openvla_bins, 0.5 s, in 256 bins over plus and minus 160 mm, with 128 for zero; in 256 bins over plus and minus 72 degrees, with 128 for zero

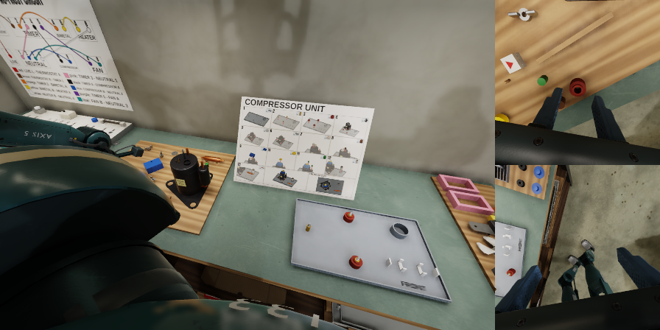R 471 231 148, 0 75 66, 26 64 -73, 110. L -369 100 623, 0 75 66, 54 55 -63, 44. Base. Head 41 41. Camera 552, 0 -75 -66

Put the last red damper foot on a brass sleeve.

128 128 128 128 128 128 255 129 150 147 129 128 128 102 128 128 128 128 128
